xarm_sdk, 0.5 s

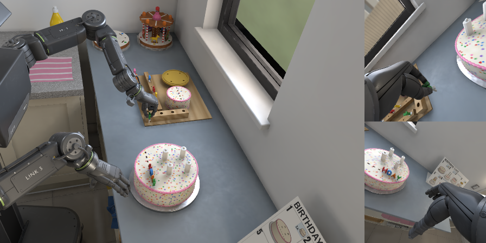R 462 -260 1132, 0 0 -100, 100 0 0, 81, tips 13 -10 103, 18 89 104, 3 90 105, -11 90 102, -24 88 86. L 559 181 1030, 2 1 -100, -96 -26 -3, 0, tips 13 -30 104, 13 -47 106, 6 -37 56, -8 -35 50, -18 -34 46. Base. Camera 564 -818 1909, 10 74 -67, 99 -2 12
right.set_servo_cartesian([462.1, -259.8, 1132.2, 180.0, 0.0, 89.9])
right.set_gripper_position(850)
right.move_thumb(12.5, -10.4, 103.3)
right.move_index(17.7, 89.0, 104.3)
right.move_middle(3.3, 89.6, 105.3)
right.move_ring(-10.5, 89.9, 102.2)
right.move_little(-23.7, 87.8, 85.8)
left.set_servo_cartesian([559.1, 180.7, 1030.0, -178.5, 0.2, -74.6])
left.set_gripper_position(0)
left.move_thumb(12.8, -30.2, 104.4)
left.move_index(13.5, -46.6, 105.8)
left.move_middle(5.7, -37.0, 56.1)
left.move_ring(-8.0, -34.5, 50.1)
left.move_little(-17.7, -33.8, 45.9)
base.move(0.0, 0.0, 0.0)

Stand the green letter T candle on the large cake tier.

right.set_servo_cartesian([462.0, -260.2, 1132.2, 180.0, -0.1, 89.9])
left.set_servo_cartesian([568.6, 36.2, 1039.1, -178.3, 0.0, -75.1])
left.move_thumb(12.8, -36.5, 102.7)
left.move_index(14.5, -39.7, 103.1)
left.move_middle(5.6, -36.9, 56.7)
left.move_ring(-8.1, -34.6, 49.8)
left.move_little(-17.4, -33.8, 46.0)
base.move(0.2, -0.2, 0.0)
